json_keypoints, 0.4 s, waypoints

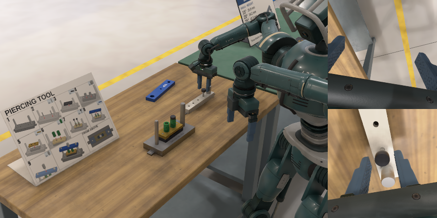R 183 -556 72, 0 0 -100, 50 -87 0, 37. L 400 116 300, 0 0 -100, 0 100 0, 110. Base. Camera 1055 1103 1052, -32 -80 -51, -93 37 0
{"right": {"points": [182.9, -556.5, 191.9, 169.4, -531.9, 71.9, 197.5, -581.0, 72.0]}, "left": {"points": [400.3, 116.2, 419.8, 400.3, 181.1, 299.7, 400.5, 51.1, 299.8]}, "base": [0.0, 0.0, 0.000]}

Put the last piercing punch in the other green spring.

{"right": {"points": [184.0, -556.5, 185.6, 169.8, -532.0, 65.6, 198.3, -580.9, 65.6]}, "left": {"points": [400.3, 116.4, 419.4, 400.2, 181.3, 299.3, 400.5, 51.3, 299.4]}, "base": [0.0, 0.4, 0.000]}
